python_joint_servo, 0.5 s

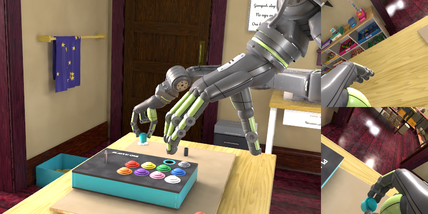R joints 87 60 -90 85 61 -62 51, 597 -392 96, 1 1 -100, 95 -31 0, 20, tips 15 29 124, 24 65 125, 6 63 125, -10 40 60, -21 40 54. L joints 101 66 -64 121 82 -97 53, 422 266 293, 0 0 -100, -100 0 0, 96, tips 15 12 123, 21 -106 124, 4 -106 125, -13 -107 122, -28 -104 102. Torso joints 372. Base. Camera 469 773 461, 6 -97 -23, -100 -8 5
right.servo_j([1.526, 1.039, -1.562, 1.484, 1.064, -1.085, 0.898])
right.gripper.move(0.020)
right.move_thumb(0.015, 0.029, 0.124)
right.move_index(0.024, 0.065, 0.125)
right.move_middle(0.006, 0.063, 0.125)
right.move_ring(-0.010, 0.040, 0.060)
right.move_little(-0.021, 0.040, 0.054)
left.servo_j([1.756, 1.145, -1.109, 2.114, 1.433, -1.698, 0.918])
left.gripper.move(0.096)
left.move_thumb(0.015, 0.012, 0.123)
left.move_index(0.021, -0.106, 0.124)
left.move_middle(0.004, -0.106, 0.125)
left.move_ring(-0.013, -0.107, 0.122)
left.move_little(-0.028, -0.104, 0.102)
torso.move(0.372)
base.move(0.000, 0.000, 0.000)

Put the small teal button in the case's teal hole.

right.servo_j([1.587, 1.060, -1.600, 1.872, 1.018, -1.207, 1.094])
right.gripper.move(0.005)
right.move_thumb(0.016, 0.042, 0.121)
right.move_index(0.023, 0.058, 0.123)
right.move_middle(0.006, 0.057, 0.123)
right.move_ring(-0.010, 0.042, 0.057)
right.move_little(-0.021, 0.040, 0.052)
left.servo_j([1.763, 1.139, -1.107, 2.106, 1.436, -1.705, 0.916])
torso.move(0.368)
